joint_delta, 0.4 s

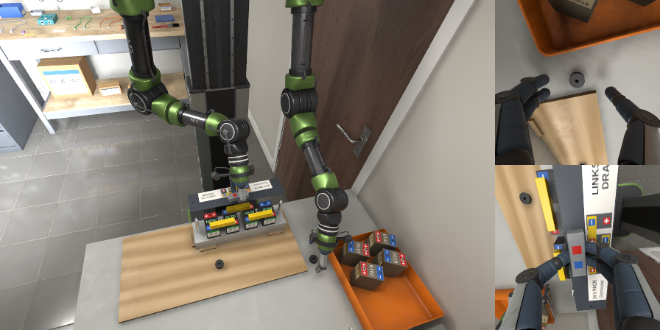R joints -44 -15 113 -28 -69 -133, 357 -26 199, 0 0 -100, -100 -1 0, 15, tips 0 -16 144, 12 16 146, -12 16 146. L joints 1 10 61 22 -35 146, 562 204 53, 0 0 -100, 95 -32 0, 83, tips 0 51 146, 12 -49 146, -12 -49 147. Torso joints 844. Base. Camera 852 -163 901, -65 21 -73, 27 96 4

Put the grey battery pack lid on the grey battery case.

R553553442539513446485t500538475i500468483m500468483 L500500500500500500501t500500500i500500500m500500500 B500500500
